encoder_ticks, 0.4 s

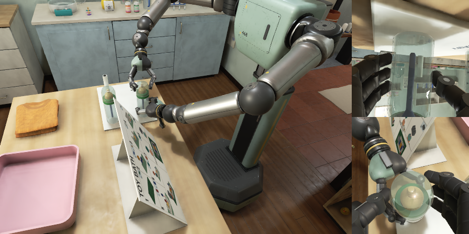R joints 89 59 -109 101 -22 21 156, 593 -143 981, 26 77 -59, 95 -30 2, 55, tips 0 -36 144, 23 27 145, 0 37 147, -23 35 147. L joints 76 19 -122 78 10 12 -13, 592 -133 868, 20 -88 -44, 98 22 0, 53, tips 0 37 145, 23 -32 146, 0 -34 146, -23 -32 146. Torso joints 766. Base. Camera 867 671 1569, -37 -64 -67, -89 45 6
3060,2720,807,3196,1798,2290,3824,55,0,-36,144,23,27,145,0,37,147,-23,35,147,2913,2260,663,2933,2158,2184,1905,53,0,37,145,23,-32,146,0,-34,146,-23,-32,146,766,0,0,2048

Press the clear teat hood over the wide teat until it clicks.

3060,2722,809,3198,1794,2291,3824,40,0,-18,140,23,21,144,0,26,145,-23,25,145,2913,2262,663,2936,2158,2183,1904,38,0,18,140,23,-22,144,0,-24,145,-23,-22,144,767,0,0,2048
